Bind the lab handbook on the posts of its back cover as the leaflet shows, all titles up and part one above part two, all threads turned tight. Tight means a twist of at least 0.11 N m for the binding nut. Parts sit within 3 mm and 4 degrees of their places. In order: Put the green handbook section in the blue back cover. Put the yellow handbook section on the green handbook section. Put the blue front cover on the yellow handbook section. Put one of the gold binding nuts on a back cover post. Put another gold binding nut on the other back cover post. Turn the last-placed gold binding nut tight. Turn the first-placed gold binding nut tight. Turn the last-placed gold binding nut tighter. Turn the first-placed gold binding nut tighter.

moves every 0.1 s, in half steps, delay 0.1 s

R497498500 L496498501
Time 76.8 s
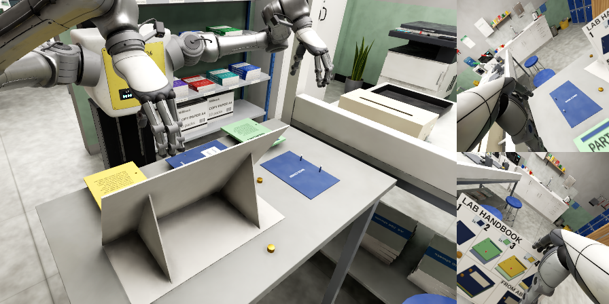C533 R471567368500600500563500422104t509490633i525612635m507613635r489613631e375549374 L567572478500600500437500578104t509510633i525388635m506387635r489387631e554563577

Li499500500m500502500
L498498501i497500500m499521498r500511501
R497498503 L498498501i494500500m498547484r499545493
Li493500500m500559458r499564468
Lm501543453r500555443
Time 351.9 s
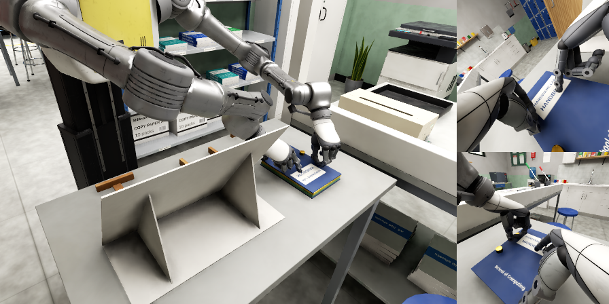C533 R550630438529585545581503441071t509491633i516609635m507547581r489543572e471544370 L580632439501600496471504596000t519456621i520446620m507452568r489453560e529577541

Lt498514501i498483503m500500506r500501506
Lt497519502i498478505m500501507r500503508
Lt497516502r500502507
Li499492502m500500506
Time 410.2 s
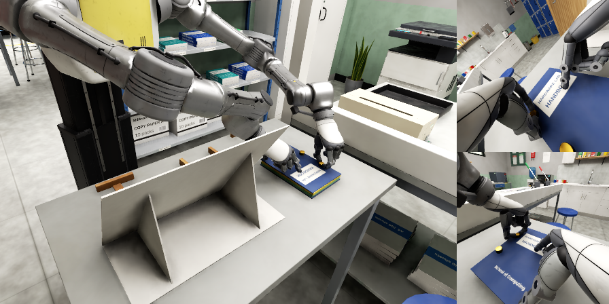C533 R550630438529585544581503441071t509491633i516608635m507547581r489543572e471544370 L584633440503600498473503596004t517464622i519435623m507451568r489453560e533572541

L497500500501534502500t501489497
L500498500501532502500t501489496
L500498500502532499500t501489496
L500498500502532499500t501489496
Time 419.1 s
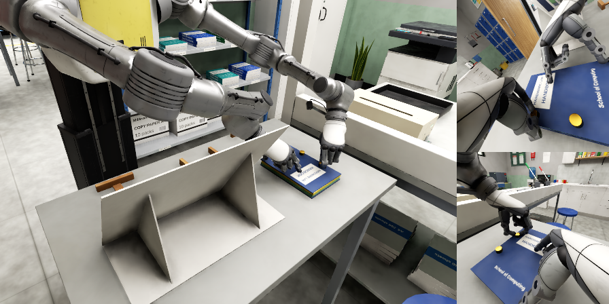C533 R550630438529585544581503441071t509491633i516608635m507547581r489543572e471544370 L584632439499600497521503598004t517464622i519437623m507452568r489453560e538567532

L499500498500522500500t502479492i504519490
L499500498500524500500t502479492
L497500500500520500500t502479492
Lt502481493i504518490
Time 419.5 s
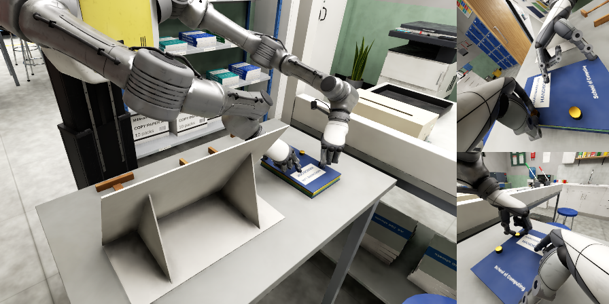C533 R550630438529585544581503441071t509491633i516608635m507547581r489543572e471544370 L584633439499600496536504593003t517464621i519437623m507452568r489453560e540566527

Lt501484494i503516492
Lt502482493i504518490
Lt502480492i504520489
Lt502480492
Lt502480492
Lt502480492
L497502500t502480492
Lt502479492
Lt502479492
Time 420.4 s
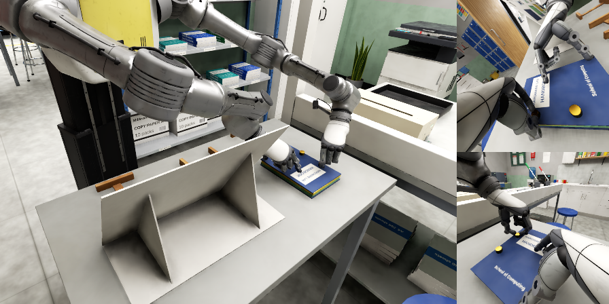C533 R550630438529585544581503441071t509491633i516608635m507547581r489543572e471544370 L584632439499600496537504593003t517464621i520437623m507452568r489453560e540566527

L497502500500502500500t502479492
L497504500501508502500t502479492
L497506500501516502500t502479491i503518490
L497506500500522500500t502479491
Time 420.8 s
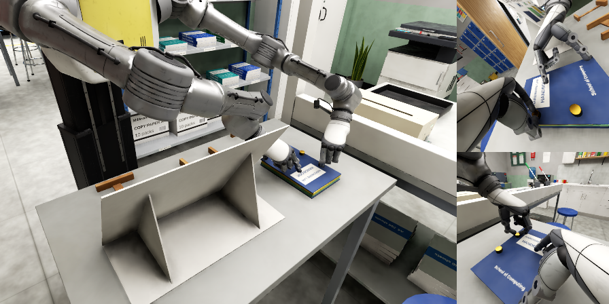C533 R550630438529585544581503441071t509491633i516608635m507547581r489543572e471544370 L584632439498600496542504591002t517463622i519438623m507452568r489453560e540565525

L497506500502526499500t502479491
L497506500502518499500t502479491
Lt502479491
L496506501501502502500t502479491
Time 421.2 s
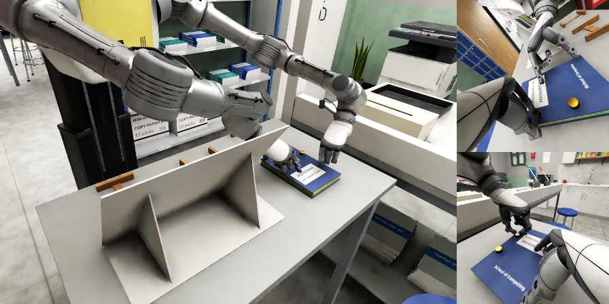C533 R550630438529585544581503441071t509491633i516608635m507547581r489543572e471544370 L584632439498600497552504585002t517463622i519438623m507452568r489453560e541565521

Lt502479491
Lt502479491
Lt502479491
Lt502479491
Lt502479491
Lt502479491
Lt502479491
Lt502479491
Lt502479491
L496506501500502500500t502479491
L496506501500510500500t502479491
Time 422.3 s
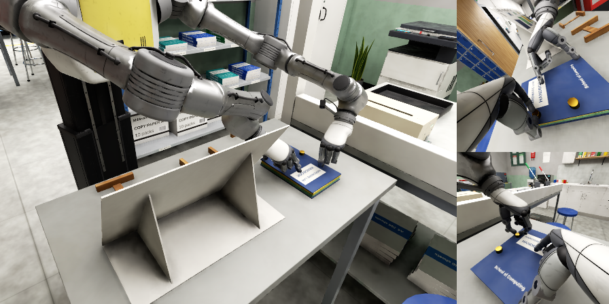C533 R550630438529585544581503441071t509491633i516608635m507547581r489543572e471544370 L584632439498600497553504585002t517463622i519438623m507452568r489453560e541564520

L496506501500520500500t502479491
L496506501502524499500t502479491
L496508501502524499500t502479491
Lt502479491
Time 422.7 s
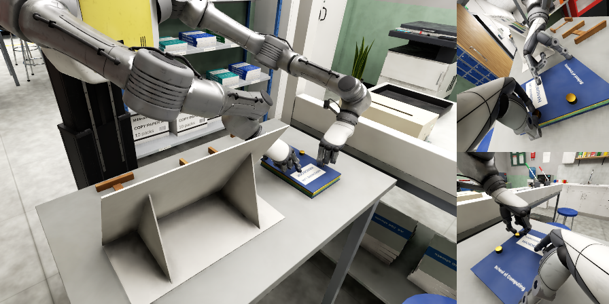C533 R550630438529585544581503441071t509491633i516608635m507547581r489543572e471544370 L584632439498600497563504577002t517463622i519438623m507452568r489453560e542564517

L496508501501506502500t502480491
Lt502480491
Lt502479491
Lt502479491
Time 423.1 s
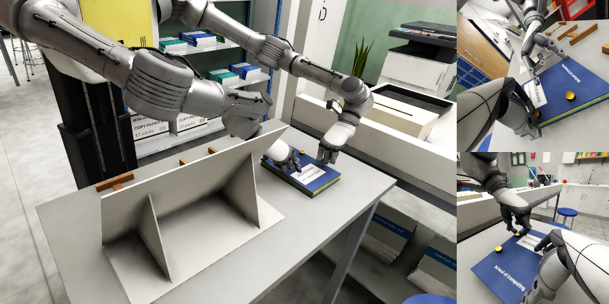C533 R550630438529585544581503441071t509491633i516608635m507547581r489543572e471544370 L584632439497600497567504574002t517463622i519438623m507452568r489453560e542563514

Lt502479491
Lt502479491
Lt502479491
Lt502479491
Lt502479491
Lt502479491
L495508504500502500500t502479491
L495508504502512499500t502479491
L496508501502520499500t502479491
L496508501503524500500t502480491
L495508504501522502500t502480491
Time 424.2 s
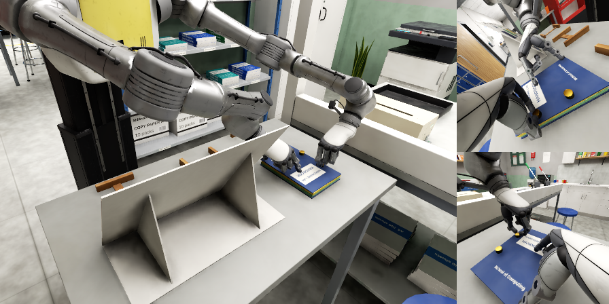C533 R550630438529585544581503441071t509491633i516608635m507547581r489543572e471544370 L584632438498600497575504566002t518463622i519438623m507452568r489453560e543562509

L495508504501514502500t502480491
Lt502480491
L495508507502502499500t502480492
Lt502480492
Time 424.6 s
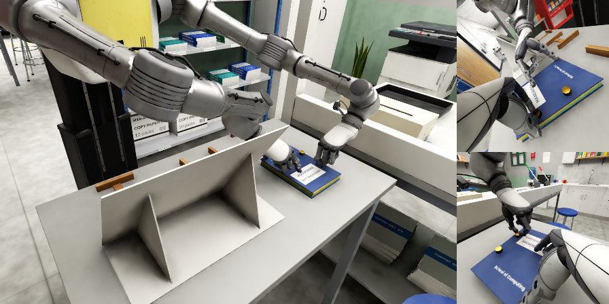C533 R550630438530585544581503441071t509491633i516608635m507547581r489543572e471544370 L584632438497600497579504562001t518462621i519438623m507452568r489453560e543561506

Ri497490502 Lt502480492
Lt502480491
Lt502480491
Ri497491501 Lt502480491
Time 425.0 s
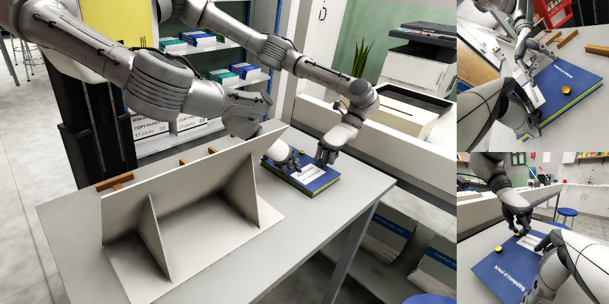C533 R550630438529585545581503441071t509491633i516608636m507547581r489543572e471544370 L584631438497600497579504561001t518462621i519438623m507452568r489453560e543561506

Ri497492501 Lt502480491
Ri497493501 Lt502480491
Ri497493501 Lt502480491
Lt502480491
Ri497492501 Lt502480491
Lt502480491
Ri497491501 Lt502480491
Lt501487495i502512494
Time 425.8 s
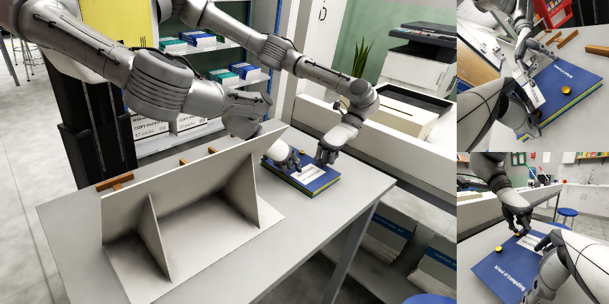C533 R550630438529585544581503441071t509491633i517609635m507547581r489543572e471544370 L584631438497600497579504561001t518462621i519438623m507452568r489453560e543561506

Ri497490502 L495506507t500497499i500503499
Ri497489502 Lt500501500i500499500
hold
Lt500501500i500499500
Lt500501500i500499500
L498504501t499504500i499497500
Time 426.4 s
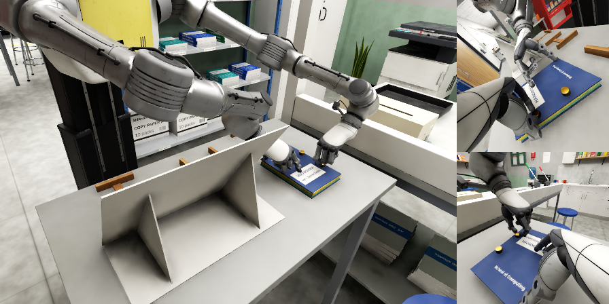C533 R550630438529585544581503441071t509491633i516608635m507547581r489543572e471544370 L584632439497600498579504561004t517464621i519436623m507452568r489453560e543561507

Lt499507500i499493500m500501504r500502504
Lt499507501i499493501m500502508r500503507
Lt499503501m500501509r500503507
L497500500500494500500t500500501i500499501m500500507r500501506
